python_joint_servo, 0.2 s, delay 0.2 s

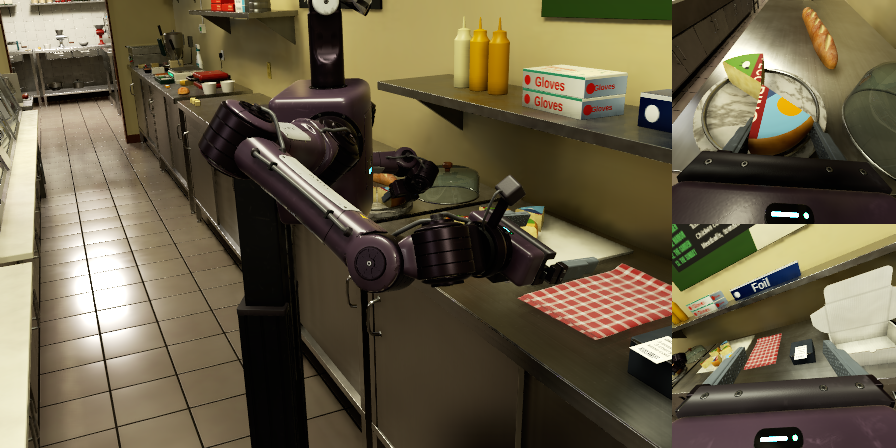R joints 44 117 -76 88 46 63 -50, 424 -532 354, 72 67 -18, 62 -74 -27, 110. L joints -42 38 42 102 -34 -97 -47, 158 692 45, -45 71 -55, 85 53 0, 75. Torso joints 807. Base. Camera 256 -1414 688, -13 94 -33, 99 13 -5
right.servo_j([0.762, 2.034, -1.334, 1.534, 0.797, 1.100, -0.878])
right.gripper.move(0.110)
left.servo_j([-0.735, 0.666, 0.731, 1.782, -0.598, -1.692, -0.825])
left.gripper.move(0.075)
torso.move(0.807)
base.move(0.000, 0.000, 0.000)

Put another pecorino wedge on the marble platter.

left.servo_j([-0.741, 0.667, 0.730, 1.780, -0.597, -1.687, -0.821])
left.gripper.move(0.089)
